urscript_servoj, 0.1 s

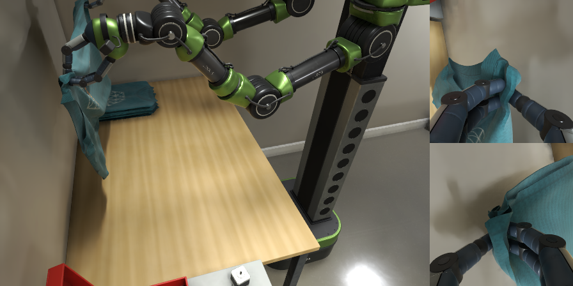R joints 6 65 75 -3 -52 -161, 903 -285 1402, 76 8 -64, -63 31 -71, 2, tips 0 -11 145, 12 8 147, -12 9 146. L joints 7 65 75 13 -52 161, 902 302 1401, 76 8 -64, 65 -18 74, 0, tips 0 12 146, 12 -4 146, -12 -5 146. Torso joints 639. Base. Camera 778 963 1716, -22 -74 -64, -96 28 1
servoj([0.0991, 1.1411, 1.3081, -0.0506, -0.9082, -2.8159]) # right
rq_move(250) # right
set_thumb([0.000, -0.011, 0.145]) # right
set_index([0.012, 0.008, 0.147]) # right
set_middle([-0.012, 0.009, 0.146]) # right
servoj([0.1270, 1.1345, 1.3110, 0.2335, -0.8989, 2.8077]) # left
rq_move(255) # left
set_thumb([0.000, 0.012, 0.146]) # left
set_index([0.012, -0.004, 0.146]) # left
set_middle([-0.012, -0.005, 0.146]) # left
set_torso([0.639])
set_base([0.000, 0.000, 0.0000])

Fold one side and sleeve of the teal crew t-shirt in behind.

servoj([0.0993, 1.1401, 1.3099, -0.0512, -0.9075, -2.8147]) # right
rq_move(255) # right
set_thumb([0.000, 0.021, 0.124]) # right
set_index([0.012, -0.021, 0.131]) # right
set_middle([-0.012, -0.017, 0.132]) # right
servoj([0.1270, 1.1337, 1.3127, 0.2332, -0.8985, 2.8076]) # left
set_thumb([0.000, -0.022, 0.123]) # left
set_index([0.012, 0.022, 0.130]) # left
set_middle([-0.012, 0.022, 0.131]) # left
set_base([0.000, 0.000, 0.0001])
